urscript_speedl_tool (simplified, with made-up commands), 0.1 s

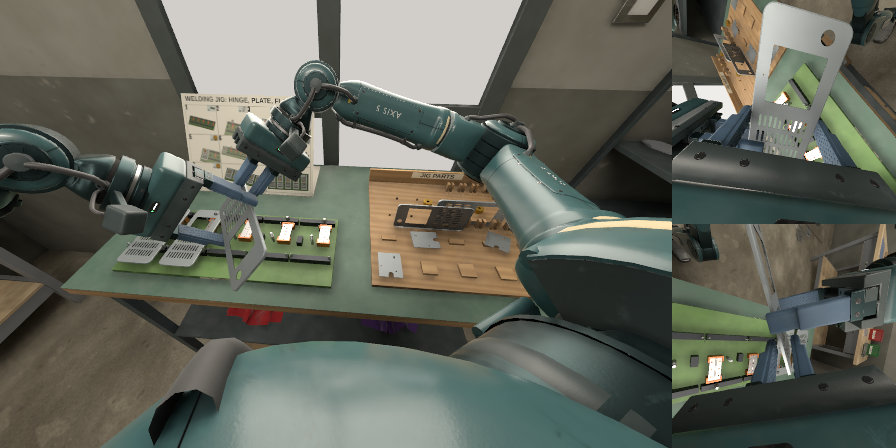R -163 244 311, -65 70 -31, -63 -72 -30, 20. L -169 262 264, 63 71 30, -65 70 -30, 85. Base. Head -25 46. Camera 482, 0 72 70, 100 0 0

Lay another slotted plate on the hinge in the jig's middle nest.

right: speedl(in_tool([0.000, 0.000, 0.000, 0.00, 0.00, 0.00]), a=5)
right: rq_move(199)
left: speedl(in_tool([0.000, 0.000, 0.000, 0.00, 0.00, 0.00]), a=5)
left: rq_move(83)
set_base([0.000, 0.000, 0.00])
set_head([0.00, 0.00])
